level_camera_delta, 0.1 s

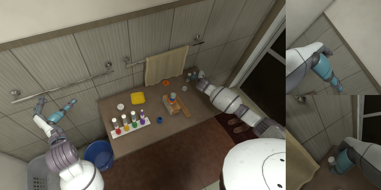R 377 1027 911, -48 68 55, 76 0 65, 19, tips 22 31 153, 22 87 155, 9 54 93. L -378 582 382, 11 10 99, 99 -3 -11, 119, tips 21 13 152, 30 -130 154, 6 -130 154. Base. Camera 1106, -2 82 57, 100 2 0

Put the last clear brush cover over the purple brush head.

R500500501500500500495t500504500i501496500m500500500 L500500500
